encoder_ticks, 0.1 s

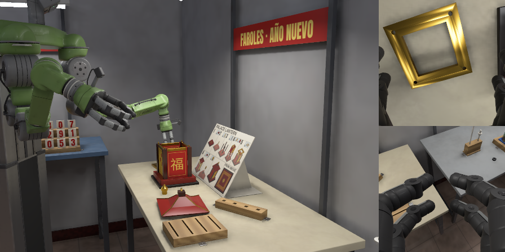R joints 45 -24 92 64 69 -100 88, 547 -447 436, 87 0 -50, 0 -100 0, 18, tips 18 -17 147, 18 17 146, -18 17 146, -18 -17 147. L joints 51 4 62 33 42 -113 93, 427 582 131, 15 3 -99, 27 -96 1, 126, tips 18 74 147, 18 -74 146, -18 -74 147, -18 74 147. Torso joints 784. Base. Camera 874 -1351 576, -17 97 -17, 99 17 -2
2563,1770,3095,2776,2834,915,3051,18,18,-17,147,18,17,146,-18,17,146,-18,-17,147,2623,2092,2754,2428,2529,764,3104,126,18,74,147,18,-74,146,-18,-74,147,-18,74,147,784,0,0,2048

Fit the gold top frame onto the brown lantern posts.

2563,1770,3095,2776,2833,915,3051,18,18,-17,147,18,17,146,-18,17,146,-18,-17,147,2619,2152,2694,2372,2475,797,3183,126,18,74,147,18,-74,146,-18,-74,146,-18,74,146,784,0,0,2048
